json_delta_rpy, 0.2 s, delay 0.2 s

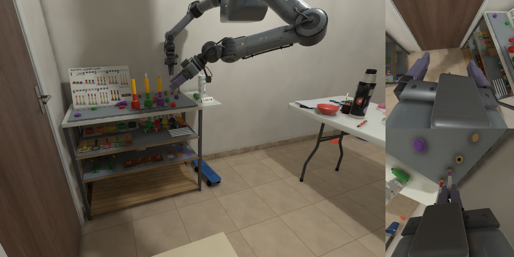R 401 -589 1016, 0 0 -100, 91 -41 0, 10. L 357 321 1123, 78 0 -62, 0 -100 0, 94. Base. Camera 326 1249 1326, -5 -91 -41, -100 6 0

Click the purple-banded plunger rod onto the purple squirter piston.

{"right": {"position": {"x": 1.4, "y": 2.6, "z": 27.4}, "grip": 0.01}}
